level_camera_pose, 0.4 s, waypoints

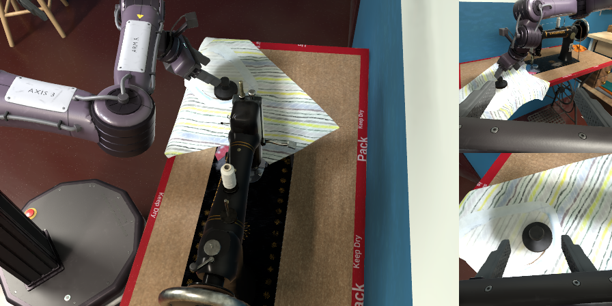R -119 761 781, 57 79 21, 36 0 -93, 70. L -452 603 887, 74 20 -64, -66 7 -75, 110. Camera 851, -7 82 57, 100 9 0
R470690445557579521536500407070 L387651472574520436434507425110

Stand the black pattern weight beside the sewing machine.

R474696446557579521536499407062
